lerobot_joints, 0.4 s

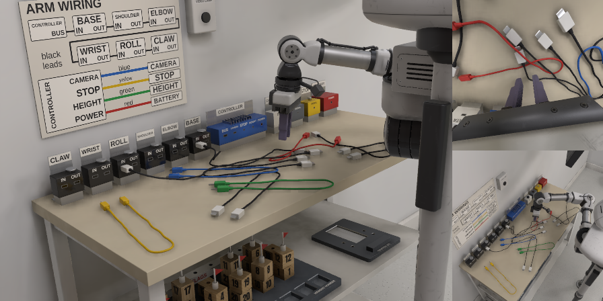R joints 73 95 -74 118 100 -96 21, 663 -90 54, 9 4 -99, -43 90 0, 21. Torso joints 437. Base. Camera -255 920 460, 72 -63 -31, -67 -74 -6
{"j1.pos": 73.1, "j2.pos": 95.3, "j3.pos": -74.4, "j4.pos": 117.9, "j5.pos": 100.1, "j6.pos": -95.7, "j7.pos": 20.7, "grip.pos": 19, "t1.pos": 437.0, "forward.pos": 0.0, "left.pos": 0.0, "turn_left.pos": 0.0}

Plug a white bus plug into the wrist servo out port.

{"j1.pos": 73.1, "j2.pos": 95.2, "j3.pos": -75.1, "j4.pos": 117.9, "j5.pos": 99.7, "j6.pos": -95.4, "j7.pos": 20.2, "grip.pos": 19, "t1.pos": 436.8, "forward.pos": 0.2, "left.pos": 0.0, "turn_left.pos": 0.0}
